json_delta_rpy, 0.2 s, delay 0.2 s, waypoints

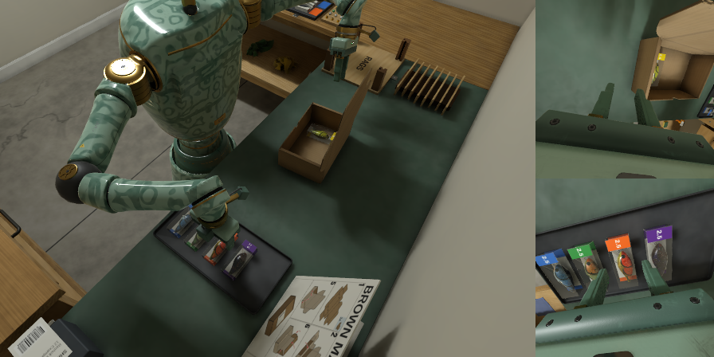R 518 -369 63, 0 0 -100, 100 5 0, 56. L 466 280 145, 20 -33 -92, 6 -94 35, 35. Base. Camera 817 -554 817, -35 45 -82, 79 62 0

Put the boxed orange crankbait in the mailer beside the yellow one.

{"right": {"position": {"x": -1.3, "y": -1.6, "z": -39.4}, "rotation": {"roll": 0.0, "pitch": 0.0, "yaw": -0.6}}, "left": {"position": {"x": 0.3, "y": -0.2, "z": -0.1}, "rotation": {"roll": 0.5, "pitch": 0.3, "yaw": 0.0}}, "base": {"forward": -0.1, "left": 0.0, "turn_left": 0.0}}
